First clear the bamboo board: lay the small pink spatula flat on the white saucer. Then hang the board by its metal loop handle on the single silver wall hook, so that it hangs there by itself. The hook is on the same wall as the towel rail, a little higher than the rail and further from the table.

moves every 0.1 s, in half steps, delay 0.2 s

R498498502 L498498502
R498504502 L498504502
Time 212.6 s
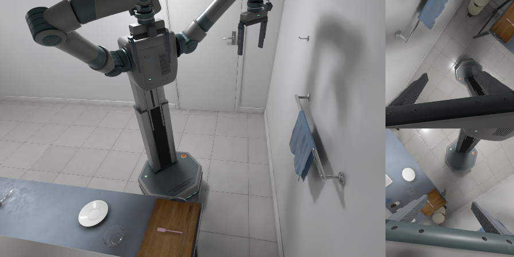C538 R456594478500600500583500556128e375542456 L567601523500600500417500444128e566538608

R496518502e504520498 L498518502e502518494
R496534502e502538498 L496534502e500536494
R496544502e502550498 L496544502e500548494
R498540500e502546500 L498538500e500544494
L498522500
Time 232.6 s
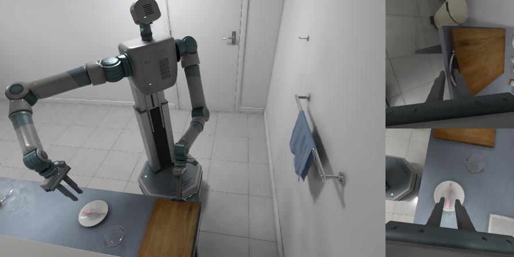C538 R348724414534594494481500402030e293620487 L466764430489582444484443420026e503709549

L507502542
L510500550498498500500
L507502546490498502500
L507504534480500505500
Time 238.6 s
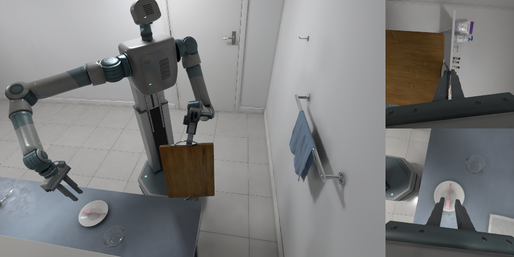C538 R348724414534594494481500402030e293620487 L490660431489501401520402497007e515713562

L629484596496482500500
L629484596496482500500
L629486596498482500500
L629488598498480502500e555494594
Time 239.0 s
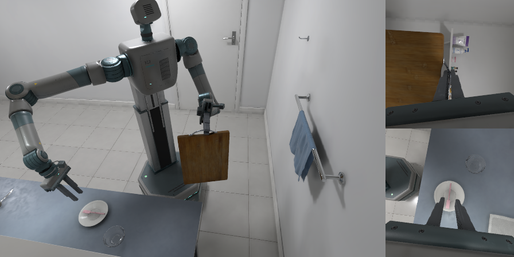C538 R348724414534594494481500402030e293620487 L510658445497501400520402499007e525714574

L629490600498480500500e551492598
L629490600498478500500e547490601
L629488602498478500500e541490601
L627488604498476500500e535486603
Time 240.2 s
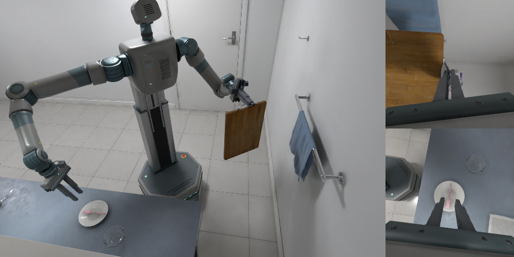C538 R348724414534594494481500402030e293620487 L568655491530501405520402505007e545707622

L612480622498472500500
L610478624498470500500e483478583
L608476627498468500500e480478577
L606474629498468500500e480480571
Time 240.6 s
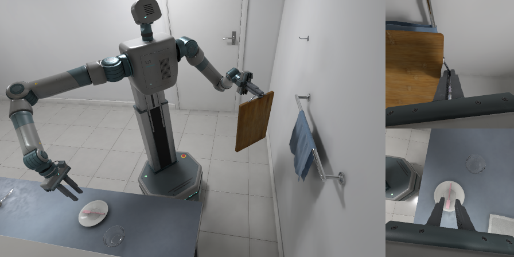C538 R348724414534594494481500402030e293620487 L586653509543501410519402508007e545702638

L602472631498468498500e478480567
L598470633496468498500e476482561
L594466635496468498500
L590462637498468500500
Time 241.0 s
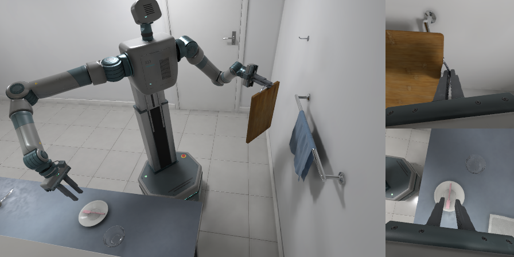C538 R348724414534594494481500402030e293620487 L602650528557501418517402510007e543698650

L587460641498468500500
L585456641498466500500e481486541
L581454643498466498500e481484537
L575450646498466498500e485484533
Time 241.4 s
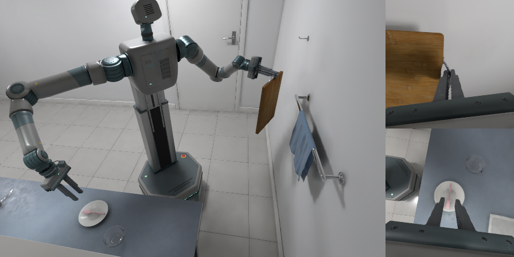C538 R348724414534594494481500402030e293620487 L616645548569501428515402513007e540694659

L571448646498466500500e489482532
L565444646496466500500e491482528
L561442644496466500500e497482524
L555442642498468498500e497482522
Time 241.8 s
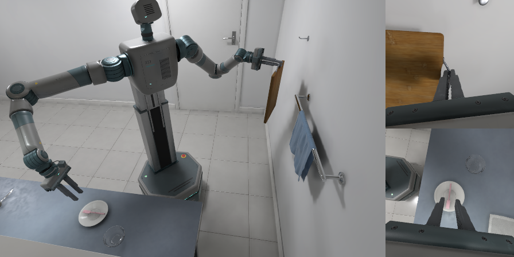C538 R348724414534594494481500402030e293620487 L628639569580501441512402515007e538690666

L551440638498468498500e501482520
L544442631498470498500e505480518
L538444619498474498500
L529452603498478498500
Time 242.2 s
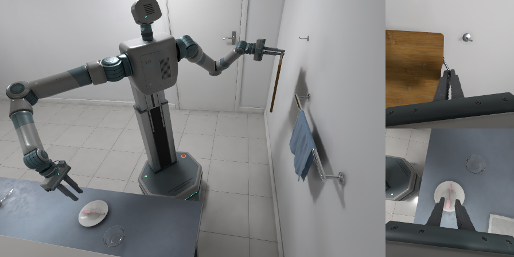C538 R348724414534594494481500402030e293620486 L637631590589501455510402517007e537686670

L523460581498482498500
L514470558498486498500
L507478534
hold
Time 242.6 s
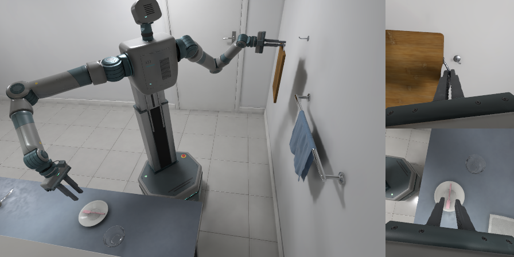C538 R348724415534594494481500402030e293620486 L643624607594501466507402518007e538683673

hold
hold
hold
hold
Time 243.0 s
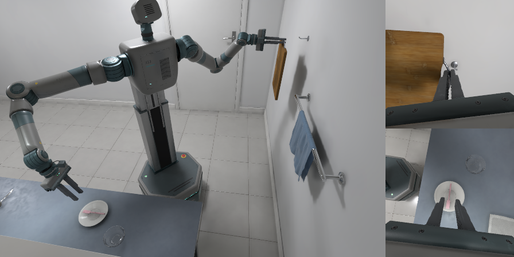C538 R348724414534594494481500402030e293620486 L644622611595500470506402519007e539683673

L496494502498500498500
L504490500
L514482498
L532468495
L548454492e552456496
L558448490
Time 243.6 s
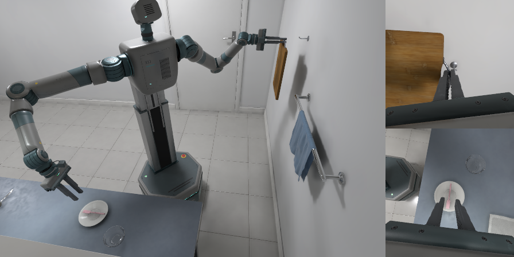C538 R348724414534594494481500402030e293620486 L645621611595500470506402519007e539683673

L562450490
L560462490
L556474490
L552484490
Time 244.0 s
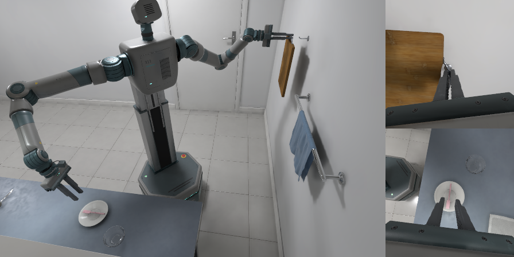C538 R348724414534594494481500402030e293620486 L654614609595500469506402519007e547676672

L550490492
L548494492e526476493
L544498493
L538502493
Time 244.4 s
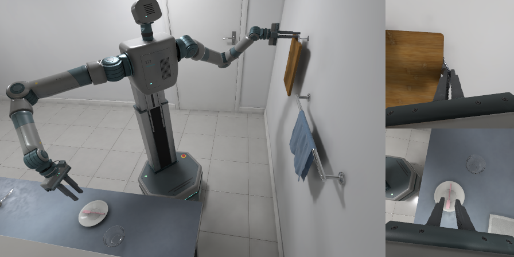C538 R348724415534594494481500402030e293620486 L663613607595500470506402519007e553671670

L528508495
L518512497
L508512500
L502506500
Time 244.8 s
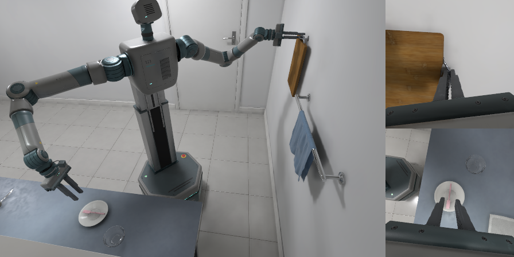C538 R348724415534594494481500402030e293620486 L670615606595500470506402519007e556669669

L498502502498500500500
hold
hold
hold
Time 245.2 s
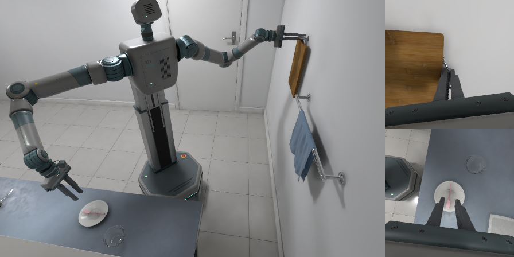C538 R348724415534594493481500402030e293620486 L671616606595500470506402520007e556670668

L498502502500500500510
L498502502500500500509
L498502502
hold
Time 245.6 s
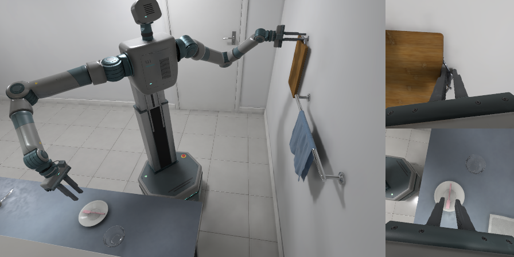C538 R348724414534594494481500402030e293620486 L671616606595500470506402520016e556670668

hold
hold
L496500502
L490498504
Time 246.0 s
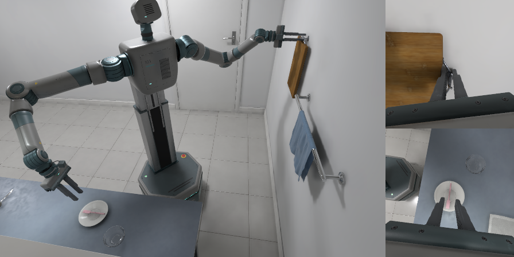C538 R348724414534594494481500402030e293620486 L671616606595500470506402520016e556670668

L480498507
L466498511
L446500516e472516515
L425498520e459524521
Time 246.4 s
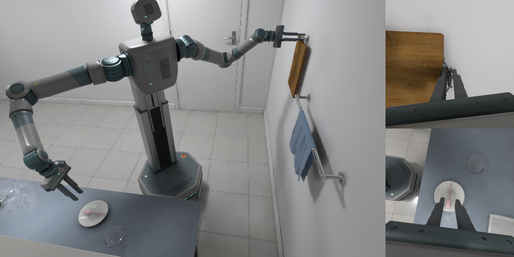C538 R348724414534594494481500402030e293620486 L669616606595500470506402520016e556671668

L405498523e449530524
L387498526e441536524
L377498524e437538522
L375498522e435536522
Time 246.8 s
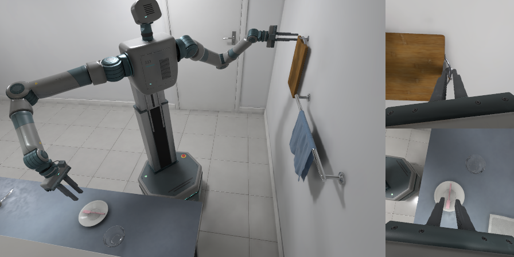C538 R348724414534594494481500402030e293620486 L658616609595500470506402520016e550674671

L389498520
L411500517
L440500512
L468500507
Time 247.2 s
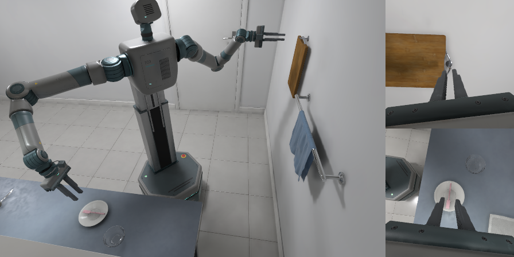C538 R348724414534594493481500402030e293620486 L639616612595500470506402520016e540680674

hold
hold
R500498502
hold
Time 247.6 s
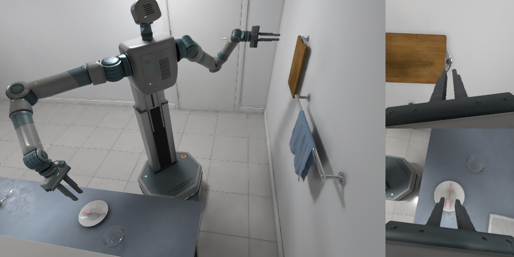C538 R348724414534594494481500402030e293620486 L634616613595500470506402520016e536682675

hold
hold
hold
hold
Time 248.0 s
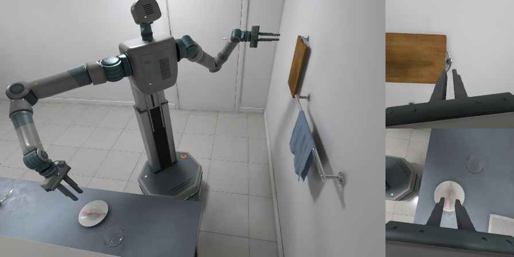C538 R348724414534594494481500402030e293620486 L634616613595500470506402520016e536682675

hold
hold
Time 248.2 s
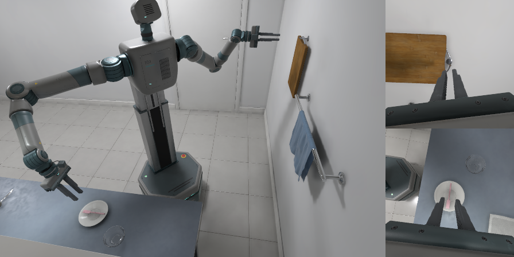C538 R348724414534594494481500402030e293620486 L634616613595500470506402520016e536682675

hold
hold
hold
hold
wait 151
done
